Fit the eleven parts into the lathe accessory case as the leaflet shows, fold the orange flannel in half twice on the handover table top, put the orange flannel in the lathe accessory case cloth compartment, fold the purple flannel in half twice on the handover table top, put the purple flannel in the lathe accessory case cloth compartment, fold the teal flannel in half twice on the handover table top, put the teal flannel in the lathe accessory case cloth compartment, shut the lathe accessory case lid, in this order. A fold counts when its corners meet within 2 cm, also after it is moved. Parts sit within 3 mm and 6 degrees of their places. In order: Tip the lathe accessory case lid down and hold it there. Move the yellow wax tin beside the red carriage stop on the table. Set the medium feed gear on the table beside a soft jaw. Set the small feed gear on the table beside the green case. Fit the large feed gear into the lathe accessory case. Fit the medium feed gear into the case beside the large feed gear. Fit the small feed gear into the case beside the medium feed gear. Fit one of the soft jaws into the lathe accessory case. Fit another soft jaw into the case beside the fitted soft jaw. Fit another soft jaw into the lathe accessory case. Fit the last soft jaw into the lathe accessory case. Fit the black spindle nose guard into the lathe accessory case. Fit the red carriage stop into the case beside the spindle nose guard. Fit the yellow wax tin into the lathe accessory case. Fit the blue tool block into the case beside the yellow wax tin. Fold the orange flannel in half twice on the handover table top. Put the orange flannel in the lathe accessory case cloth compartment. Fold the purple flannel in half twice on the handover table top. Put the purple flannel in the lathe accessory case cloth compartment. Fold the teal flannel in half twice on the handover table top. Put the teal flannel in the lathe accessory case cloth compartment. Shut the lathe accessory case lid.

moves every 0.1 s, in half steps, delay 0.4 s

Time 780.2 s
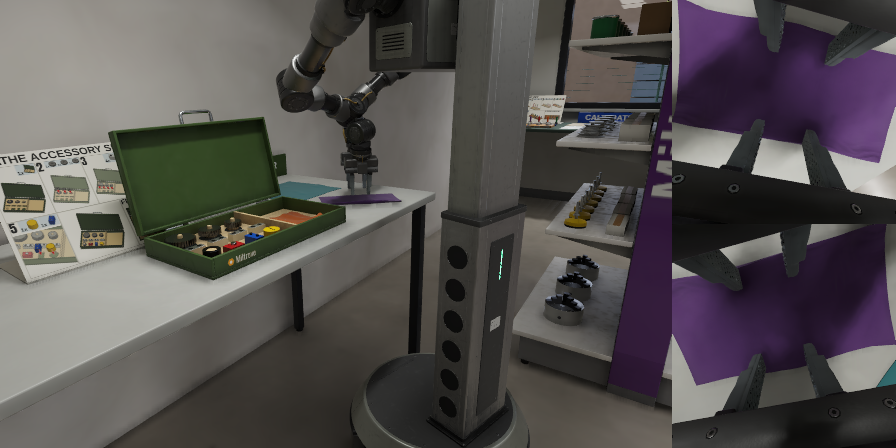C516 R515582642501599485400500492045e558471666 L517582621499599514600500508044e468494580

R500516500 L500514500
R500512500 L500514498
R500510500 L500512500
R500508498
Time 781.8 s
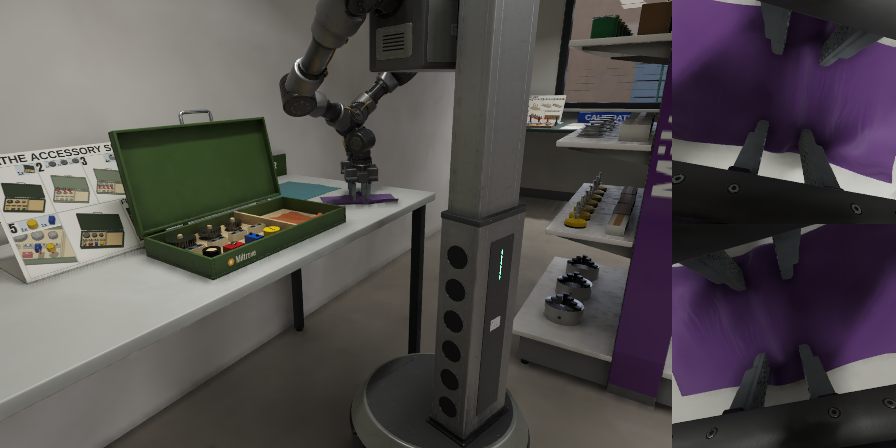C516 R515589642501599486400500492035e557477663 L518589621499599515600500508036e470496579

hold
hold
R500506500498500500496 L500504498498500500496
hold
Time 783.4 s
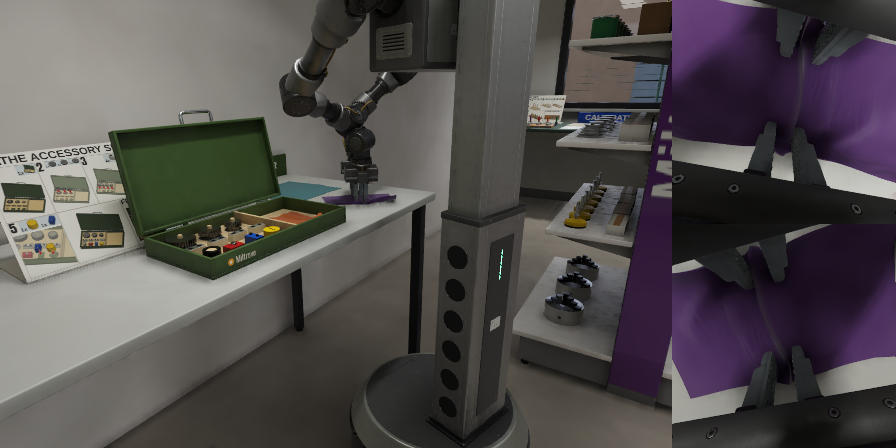C516 R515589642501599486400500492020e557477663 L517589621499599515600500508019e470496578

hold
R500506502500500500496 L500504500500500500495
hold
hold
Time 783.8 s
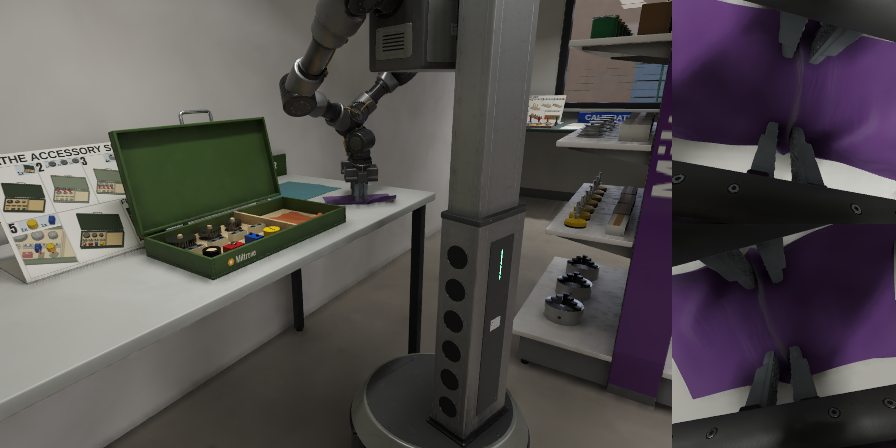C516 R515589642501599486400500492015e557477663 L517589621499599515600500508015e470496579

hold
R502506500500500498497 L498506498500500500497
R502506500500500498505
R502506500500500500490 L498506498
L498506498498500500500
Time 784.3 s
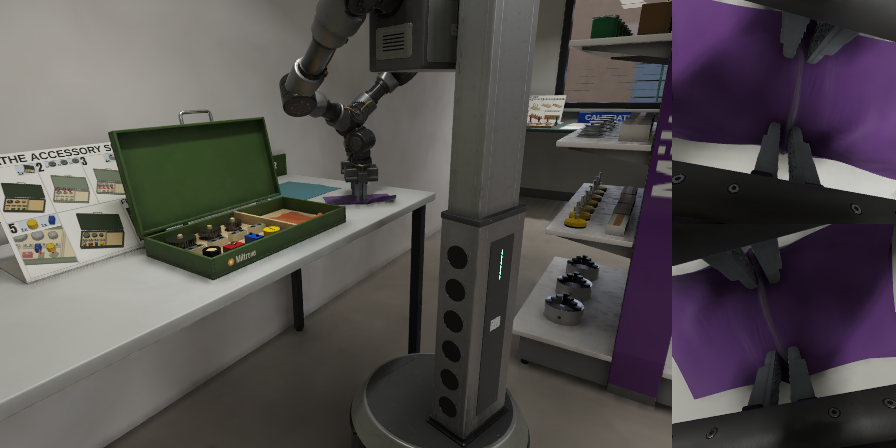C516 R515589642501599486400499492012e557477663 L517589621499599515600500508011e470496579

R500506502500500500504 L498506498498500500497
hold
L498504498500500500504
R502506502500500500497
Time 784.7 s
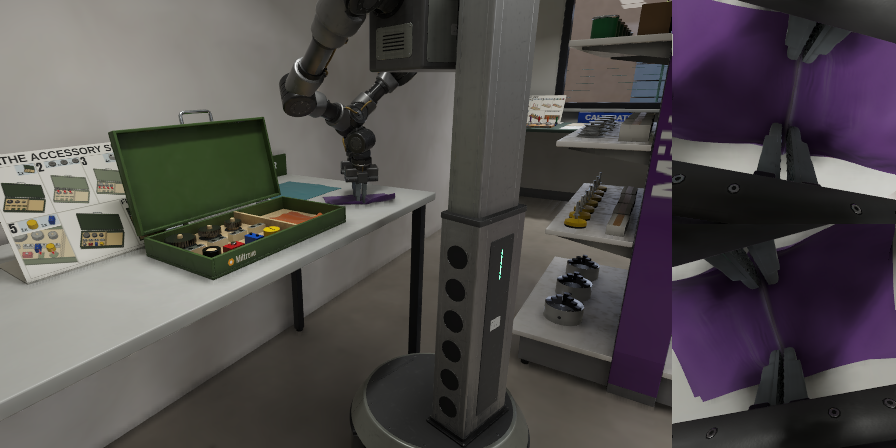C516 R515589642501599486400500492003e557477663 L518589621499599515600500508008e470496579

L498506498498500500495
hold
hold
hold
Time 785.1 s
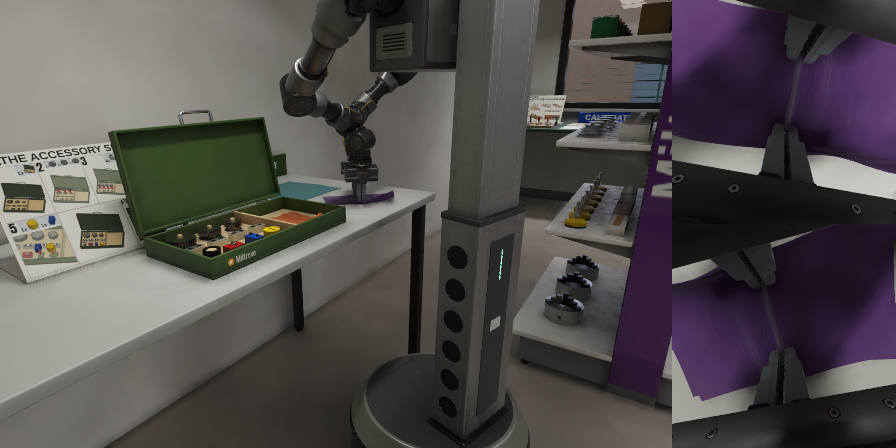C516 R515589642501599486400500492005e557477663 L518589621499599515600500508002e470496579

L498504498500500500500
hold
hold
hold
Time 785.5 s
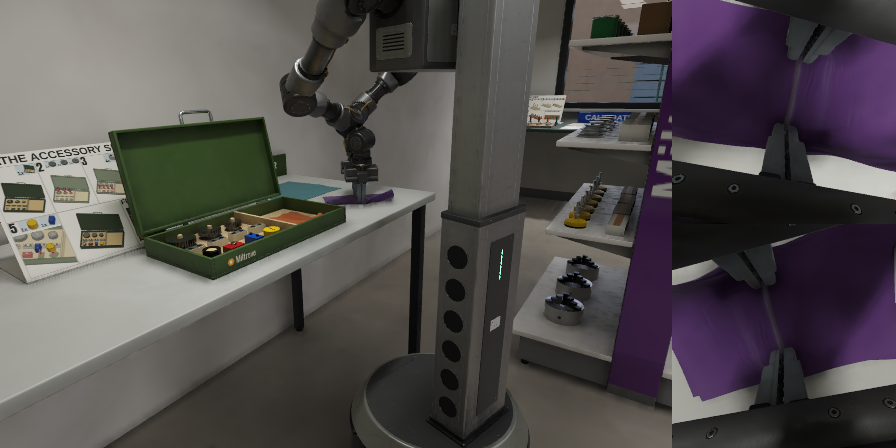C516 R515589642501599486400499492003e557477663 L518589621499599514600500508002e470496579

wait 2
R500498502 L498498498
R502490502 L498490498
R500482502 L498482498
R500476502 L500476498
R500470502 L502470498
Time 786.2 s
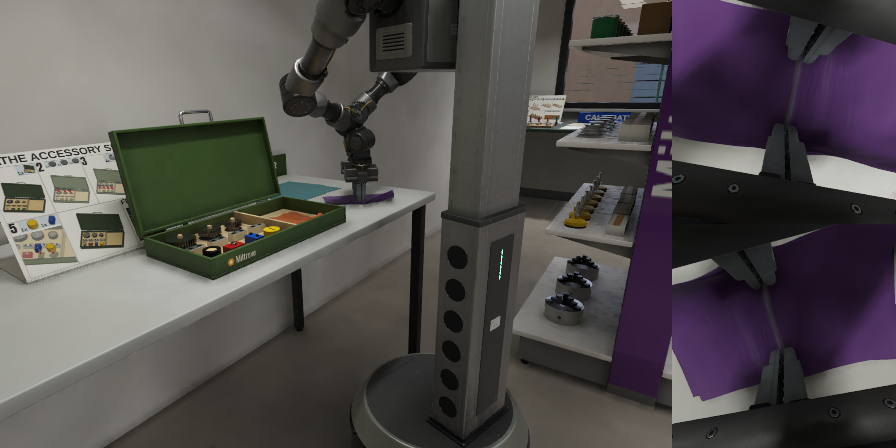C516 R515589642501599486400499492003e557477663 L518589621499599515600500508002e470496579

R502466502 L502466500
R500462502 L500464500e492478512
R500460502 L500462500
R500462500 L500460498
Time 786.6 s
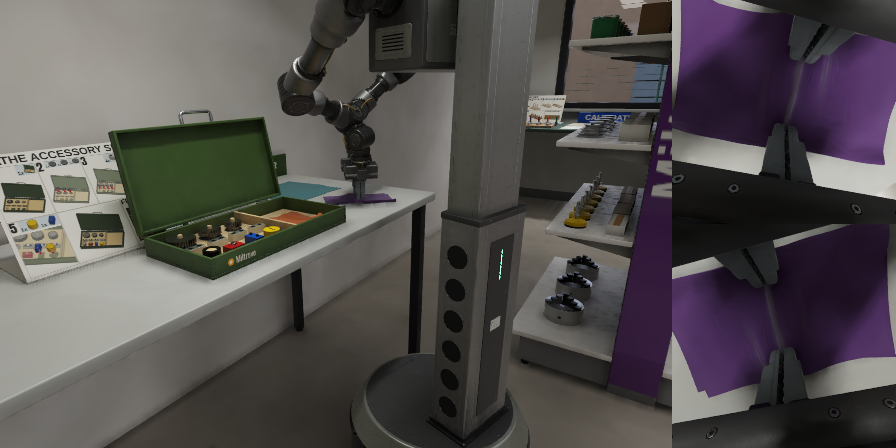C516 R515586642501599486400500492003e558474665 L517586621499599515600500508002e469495579

R500462500 L500462498
R500476500 L500476498
hold
hold
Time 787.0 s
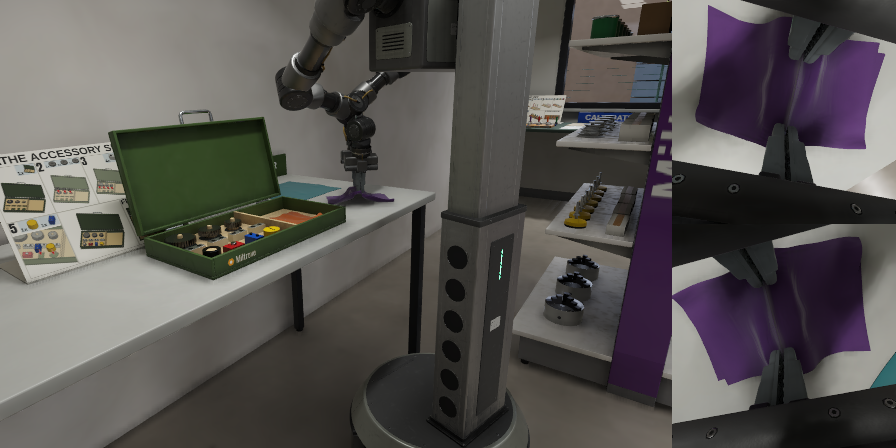C516 R515579642501599486400499492003e559469668 L517579621499599515600500508002e467491581

R500500502
hold
hold
hold
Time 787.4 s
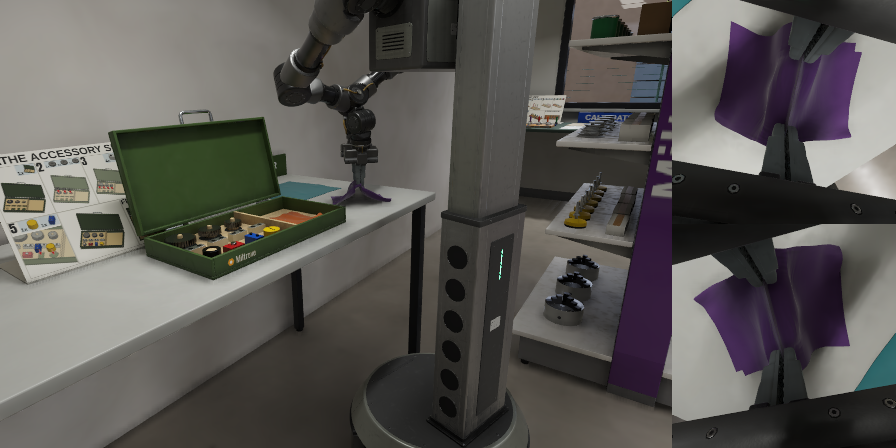C516 R515574642501599486400500492003e559466670 L517573621499599515600500508002e466489582

R500512500 L500512498
R500524500e492512490 L500526500
R500532500 L500532500
R500530502 L500532500
R500530500 L500532498
R500530500 L500532498
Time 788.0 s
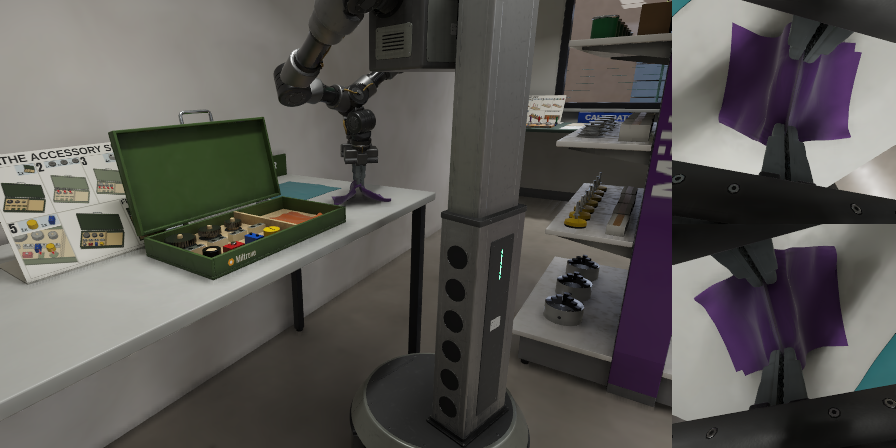C516 R515574642501599486400500492003e559466670 L517574621499599515600500508002e467490582

R500530500 L500530498
R500528500 L500528498
R500524502 L500524500
R500520502 L498522500
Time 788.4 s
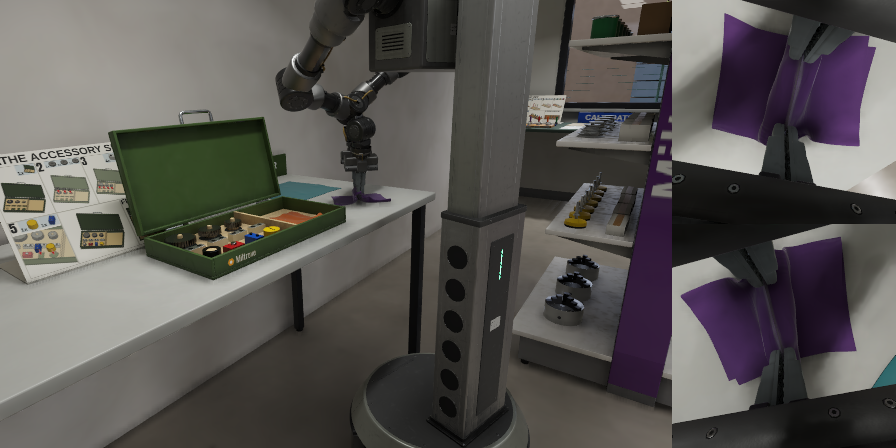C516 R515581642501599485400500492003e558470667 L517581621499599514600500508002e468493580

R500518500 L500518500
R500516500500500500510 L500516498500500500510
R502512502500500500506 L500512498500500500507
R502508502
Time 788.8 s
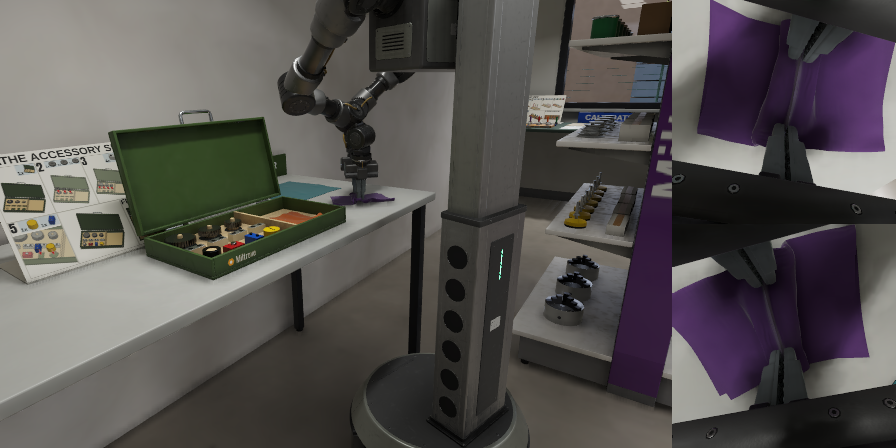C516 R515586642501599486400500492003e557474665 L517586621499599515600500508002e469496579

hold
hold
hold
hold
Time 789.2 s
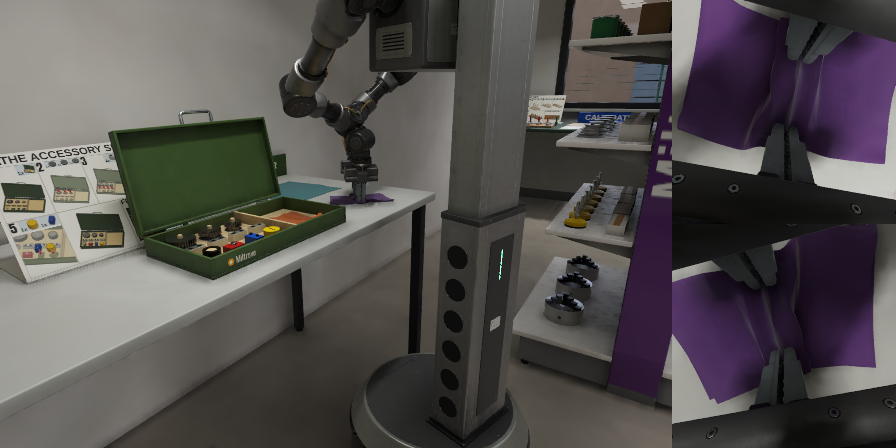C516 R515589642501599485400499492006e557476663 L517589621499599515600500508010e470497578

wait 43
R502508500500500498507 L498504500498500500507
hold
hold
hold
R502506500500500500507 L498504500500500500507
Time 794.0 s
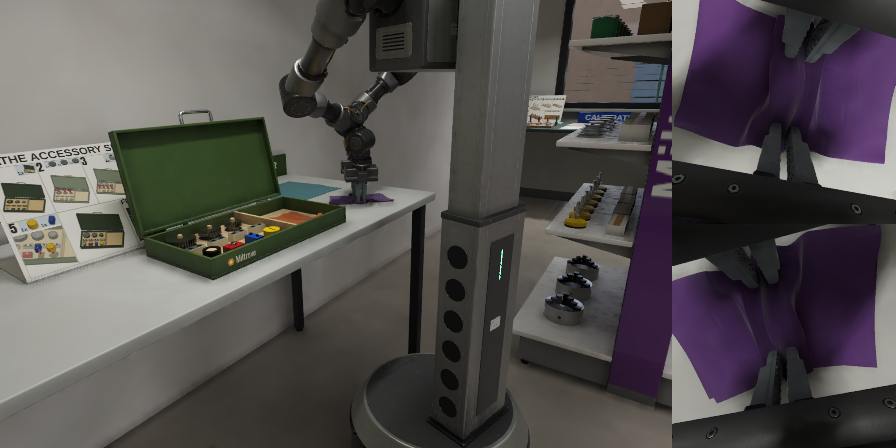C516 R515589642500599486400499492009e557476663 L518589621499599515600500508008e470497578

hold
R500506500500500500507 L498504498500500500507
hold
R500506500500500498507 L498504498500500500508
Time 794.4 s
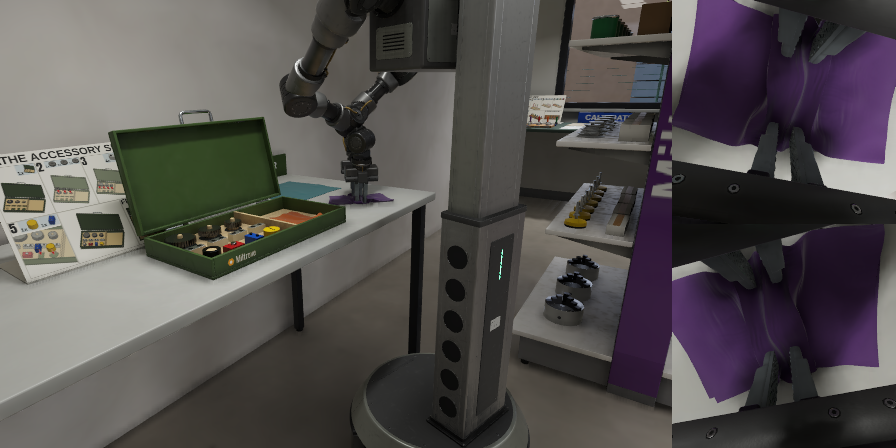C516 R515589642501599486400500492021e557476663 L518589621499599515600500508021e470497578

hold
R500506498500500498507 L496504500498498500507
hold
R500506500500500500504 L498504500500500500504
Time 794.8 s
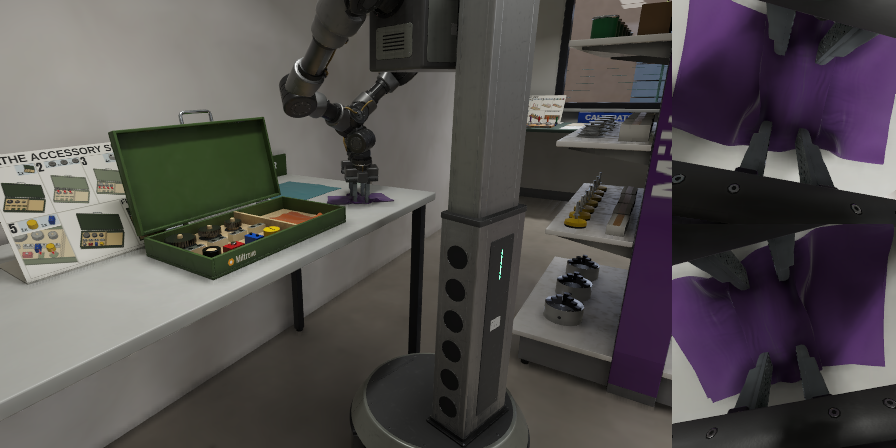C516 R515589642500599486400499492035e557476663 L518589621499599515600500507034e470497578

L498504500500500500500
hold
hold
R500492498 L496488500e494490506
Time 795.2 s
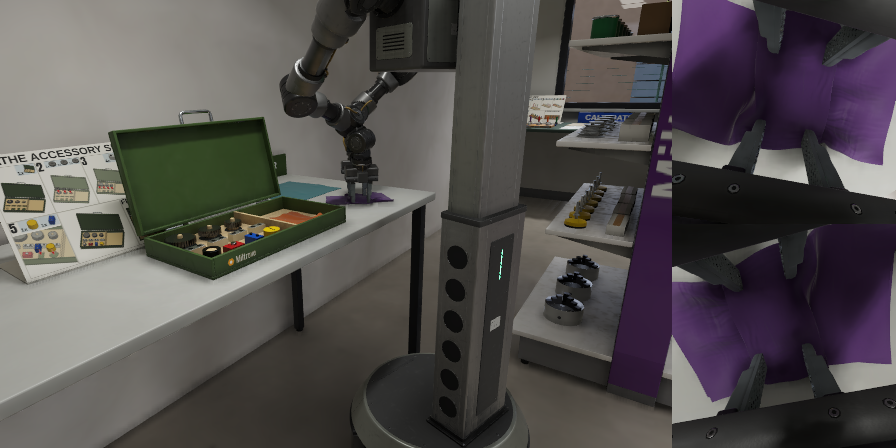C516 R515589642501599486400500492045e557476663 L518589621499599514600500508045e470497578

R500476498 L496474500e490482508
R498464500 L498464502
R500460500 L500462500
R502464498500504500500 L500462498500502500500
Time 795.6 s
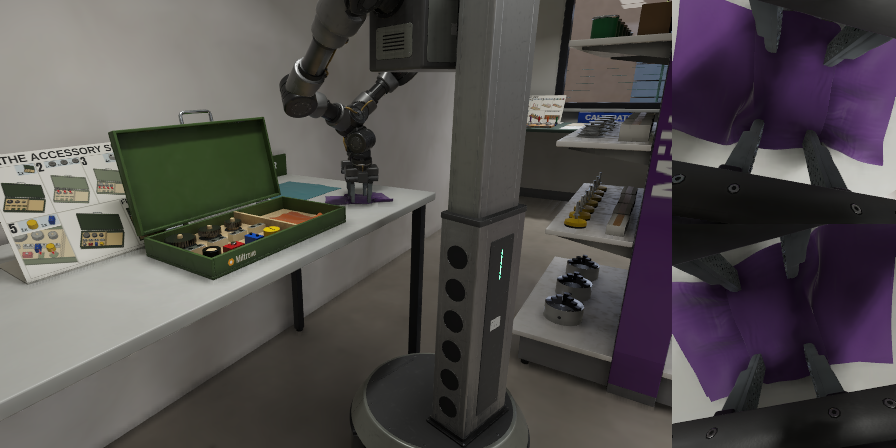C516 R516589642501599486400499492046e557476663 L518589621499599515600500508045e470497578

R504468500500508500503 L498468496500508500503
R506476504500516500500 L494476496498516500500
R510484508500524500505 L490484496498524500505
R514492508500530500500 L488490494498530500500
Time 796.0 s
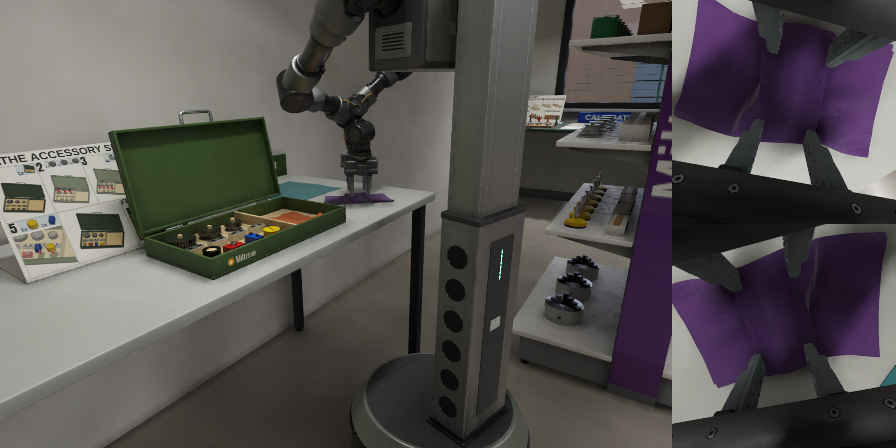C516 R515582642501599486400500492046e558472666 L517582621499599515600500508046e468494580

R516494506502534498500e522500516 L486494492498534500500
R518496504502536498500e524500516 L484496494498536500500
R518496506502538500505e526502516 L482496494498538500504
R520496504500538500500 L478496496498538502500
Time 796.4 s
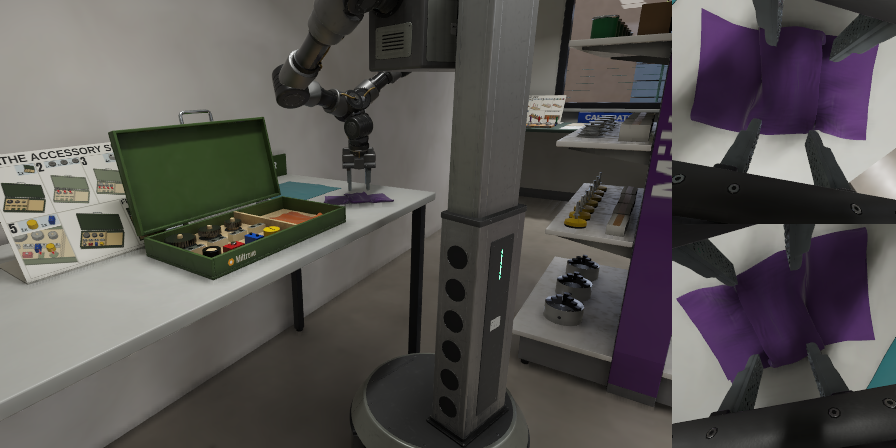C516 R517577643499599486400499505051e561469670 L516577620501599514600500495051e465490580

R520496502502536500500 L480496498498536500503
R522496500502536498500 L480496500498536500500
R520494498502536498504 L478494500498536500500e484476506
R520496496502536500500 L478496502498536502500
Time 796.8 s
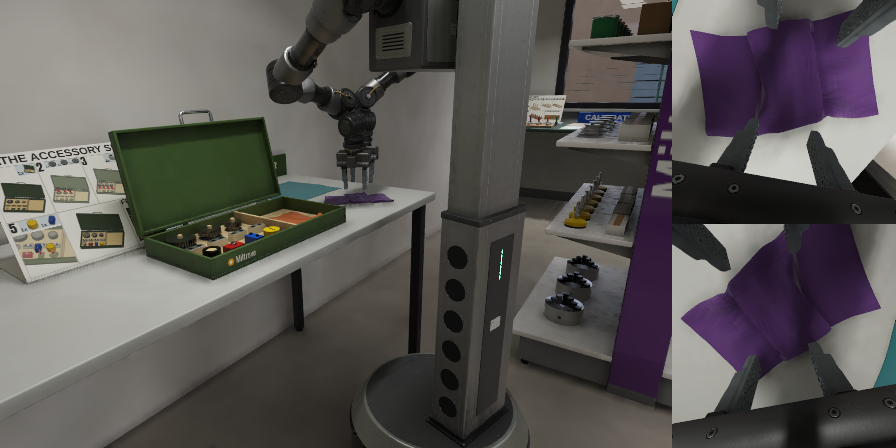C516 R520576644496599488405500531056e566469673 L512576619504599512595500469055e461487580

R520498496502536500500 L478496504500536502503
R520500496500534498500 L480500506498534502500
R520504494500532498503 L480502510498532502500
R518506492502532498500 L480506512498532502500
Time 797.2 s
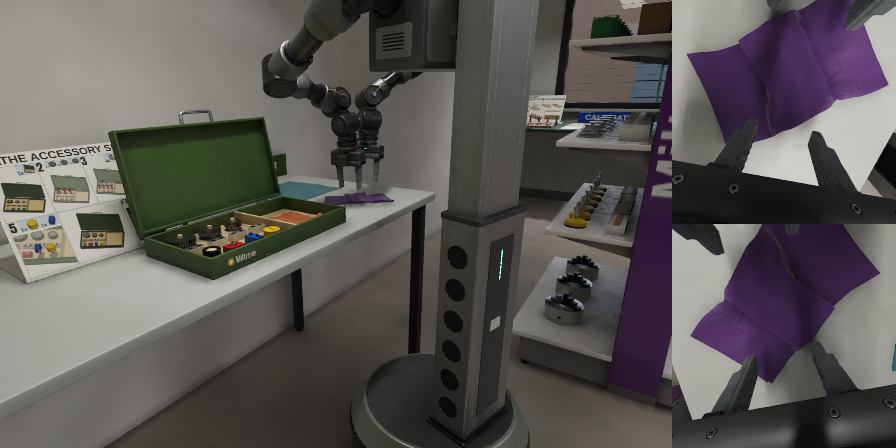C516 R525575644494599491416500554060e572471676 L508575619506599509584500446058e458483580

R518506492502532498500 L480506512498532502503
R516506492502530498500 L482506512498532502500
R514506490502530498503 L482506514498532502500
R514506490502532496500e500508496 L482506516498530502500
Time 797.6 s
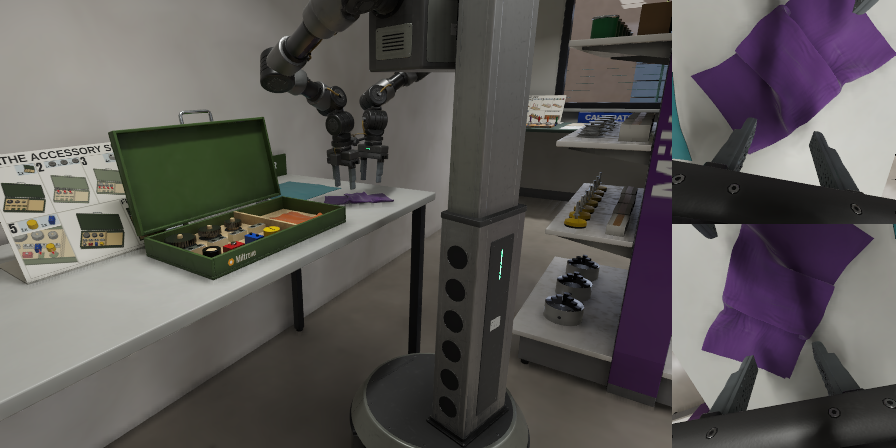C516 R529576643493600493432500573063e577473677 L504575620507600506568500427061e456480581

R514506486500532496500 L482506518500530502503
R514506486500530498500 L482506518500530502500
R514506484502530498503 L484506520500532502500
R512506484502532498500 L486504522500532504500e518484522
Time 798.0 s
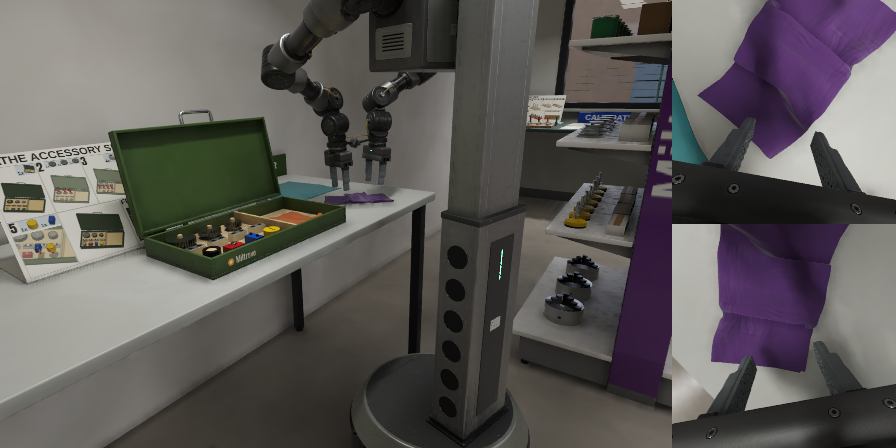C516 R532577642493600496450500586066e579477677 L500577623506600503550500413064e457477583

R510506482500532496500 L486506522500530504503e520486522
R510506482500532496500 L488506524500530504500e522490520
R508506482500528498500 L488506522498530502500e522492518
R506504488500518498500 L492502514500520502500
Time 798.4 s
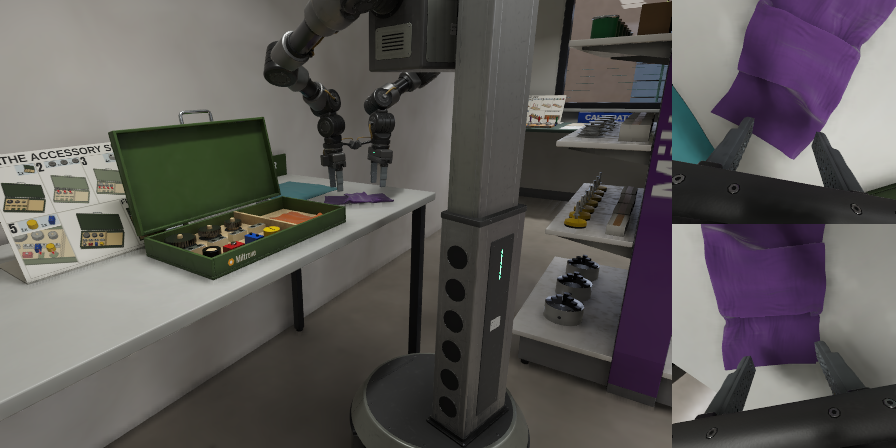C516 R535578639494600499470500595069e580479676 L496578627506600502530500405067e459475586

R502502496
hold
hold
R500510500 L500512498
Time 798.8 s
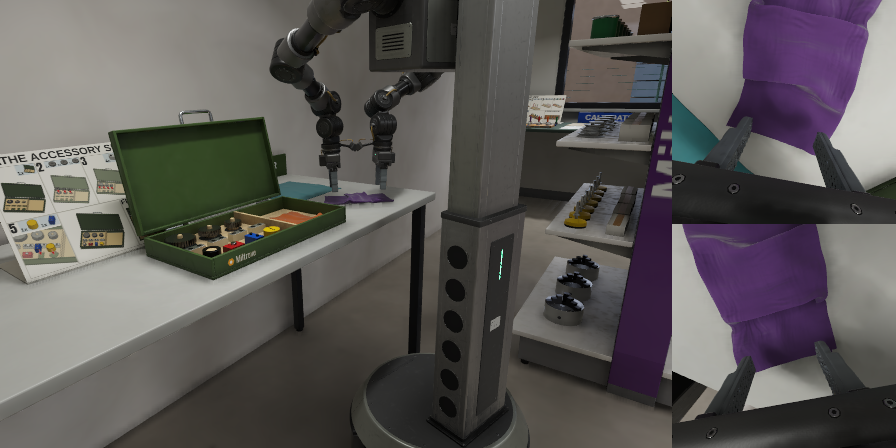C516 R537579635496600499491500600069e579483674 L494579632504600500509500400070e464473591

R502520500500500498500 L500522498500500502500
R502528500500500496500 L500528498498500504500
R502526500 L500526502
R502526500500500498500 L498526500500500504500
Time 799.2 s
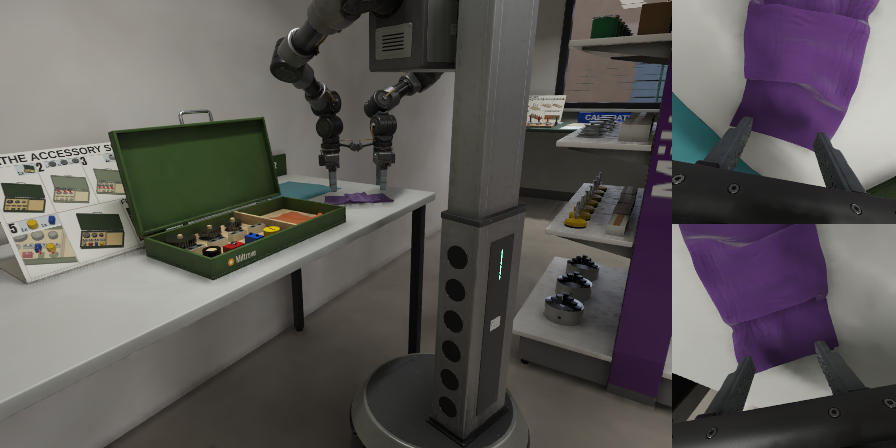C516 R537579635497600499492500600069e579483673 L494579632503600501508500400070e464472591

R502524500502500498500 L498524498
R500520500 L500518500
R500514498500500498500 L500514500
R500510500 L500512500
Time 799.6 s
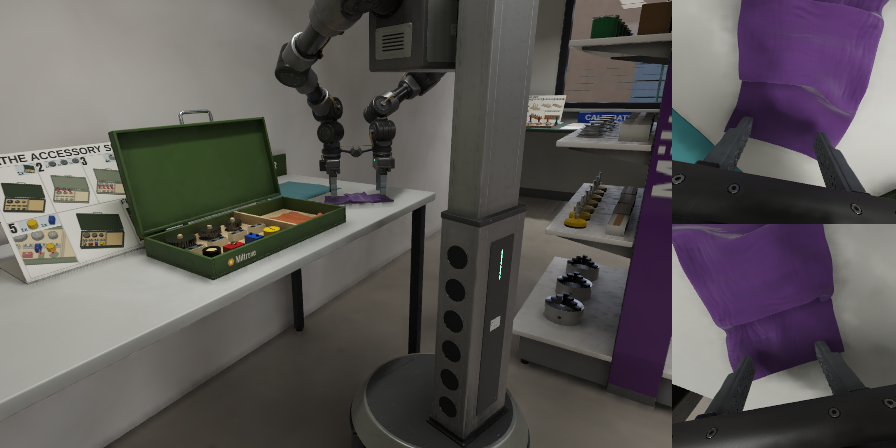C516 R537585635499600499492501600069e578486671 L494585632501600500508500400070e468476591

R500508500 L500508500
R502506500 L498504500
L498502500
R506502500 L494502498
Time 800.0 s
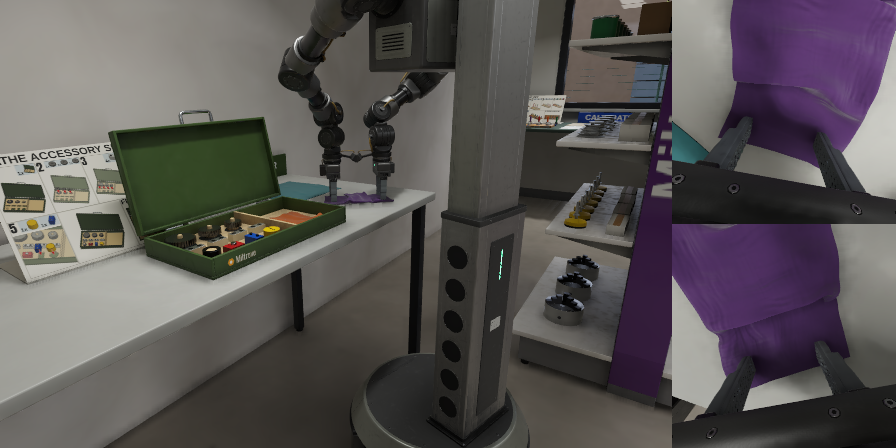C516 R537589635500600500492500600069e578488670 L493589632500600500508500400070e470479591

R508502502 L492502498
R510502502 L490502498
R510502502 L490502500
R510502500 L488502500
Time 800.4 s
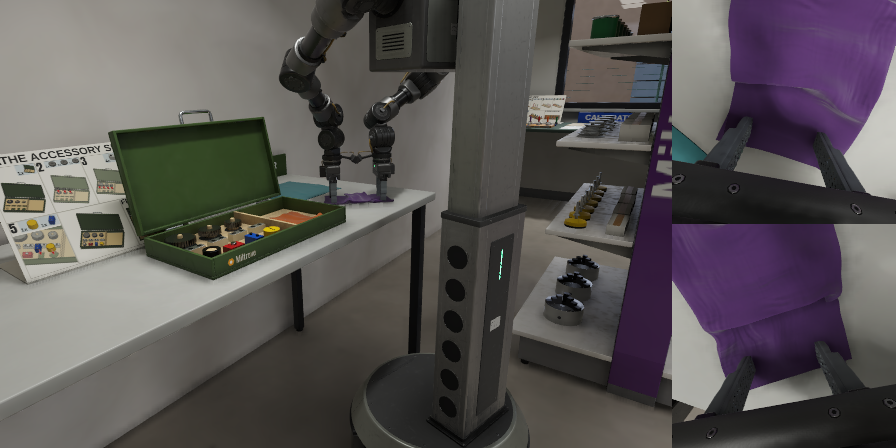C516 R537589635500600500492500600069e578489669 L493589632500600500508500400070e470480591

R512502500 L488502500
R512502500 L488502498
R512502502 L488502498
R510502502 L488502498
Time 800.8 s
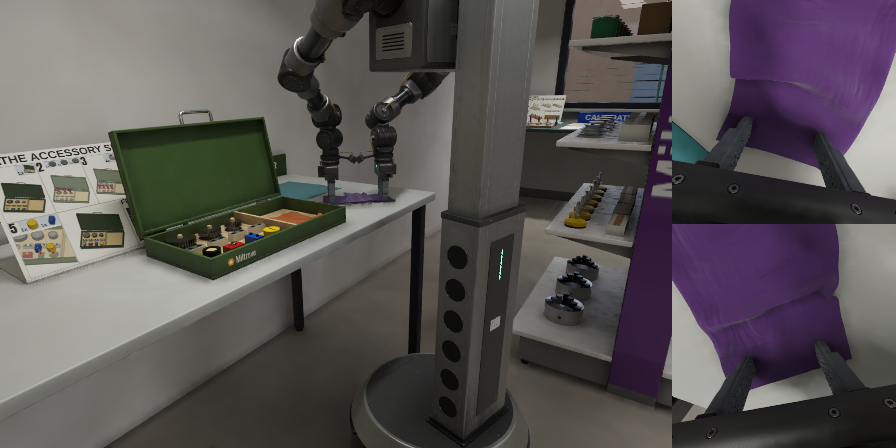C516 R539589635500600500492500600069e579489670 L492589632500600500508500400070e469479591

R510502502 L488502500
R512502500e504496504 L488502500
R512502500 L488502500
R512502500 L490502498
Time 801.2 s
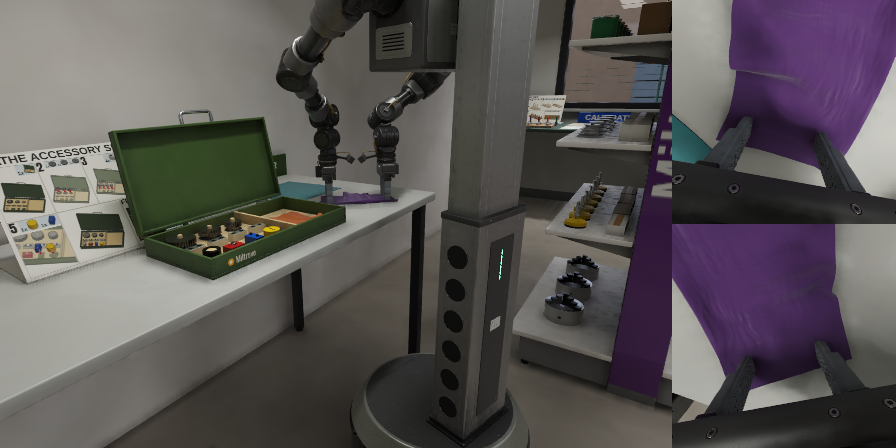C516 R541589635500600500492500600069e581489670 L489589631500600500508500400070e468479590

R510502502 L490502498
R508502502
L494502500
hold
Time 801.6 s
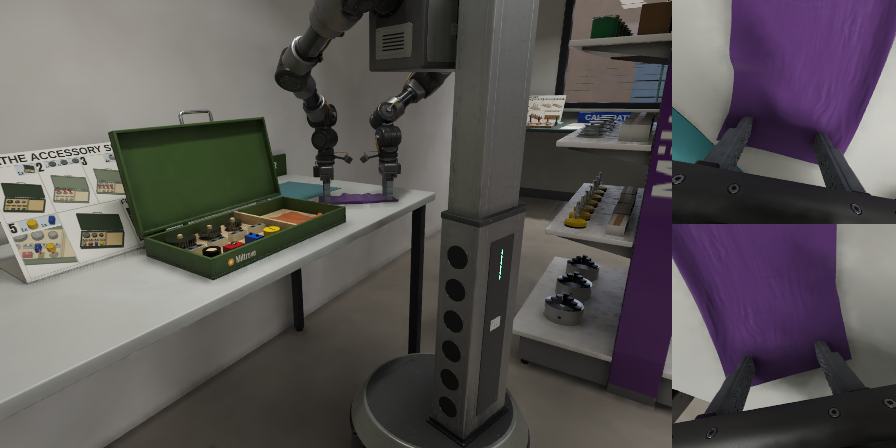C516 R543589635500600500492500600069e582488671 L487589631500600500508500400070e467479590

hold
hold
R502488500 L498488500
R502476500 L498476500
R500466500 L498466500
